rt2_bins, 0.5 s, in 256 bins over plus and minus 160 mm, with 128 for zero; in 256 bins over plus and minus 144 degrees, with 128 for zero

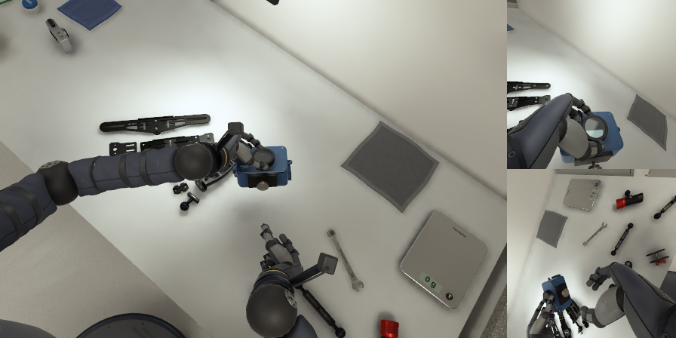R 513 -110 274, 52 74 -42, 23 -60 -77, 38, tips 15 20 124, 24 74 125, 6 73 125, -10 40 66, -21 39 59. L 673 40 194, 45 -65 -62, -64 -72 28, 31, tips 15 -15 124, 16 -78 125, 6 -45 62, -10 -43 56, -22 -42 51. Camera 278 -169 1019, 39 22 -90, 63 -77 8

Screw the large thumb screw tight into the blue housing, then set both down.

0 161 185 109 126 125 129 156 128 128 128 128 128 128 128 128 128 128 128 128 128 128 128 116 169 140 126 134 139 212 128 128 128 128 128 128 128 128 128 128 128 128 128 128 128
